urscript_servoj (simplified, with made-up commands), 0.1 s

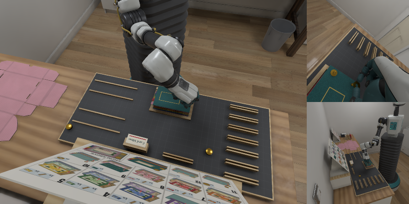R joints 29 4 83 30 -85 -42, 563 -179 94, 0 1 -100, 70 72 0, 5, tips 18 31 106, 19 59 108, 6 44 65, -10 42 58, -21 41 53. Torso joints 428. Base. Camera 862 -463 725, -48 24 -85, 48 88 -3
servoj([0.5135, 0.0676, 1.4511, 0.5202, -1.4883, -0.7324])
rq_move(241)
set_thumb([0.018, 0.031, 0.106])
set_index([0.019, 0.059, 0.108])
set_middle([0.006, 0.044, 0.065])
set_ring([-0.010, 0.042, 0.058])
set_little([-0.021, 0.041, 0.053])
set_torso([0.428])
set_base([0.000, 0.000, 0.0000])

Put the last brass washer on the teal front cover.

servoj([0.5421, 0.0424, 1.3741, 0.4921, -1.4449, -0.7564])
rq_move(251)
set_thumb([0.018, 0.033, 0.105])
set_index([0.019, 0.055, 0.106])
set_middle([0.006, 0.045, 0.065])
set_ring([-0.010, 0.041, 0.058])
set_base([0.000, 0.000, 0.0003])
